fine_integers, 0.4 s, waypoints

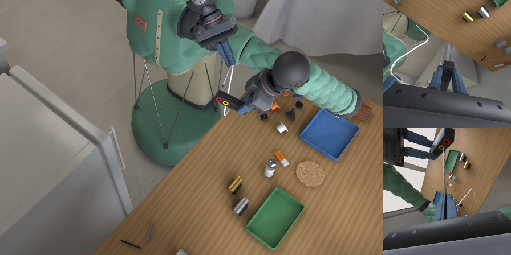R 313 468 1196, 16 66 -74, 49 -70 -51, 3. L 420 580 1182, 14 -44 -89, 95 31 0, 23. Camera 1043 845 2092, -44 -31 -84, -58 81 0
31295,46796,119596,-23817,-5626,-4305,331,41987,57994,118201,15986,22072,-3916,2287

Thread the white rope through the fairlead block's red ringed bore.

31291,46793,119600,-23821,-5627,-4309,0,41973,57988,118224,15978,22076,-3921,0
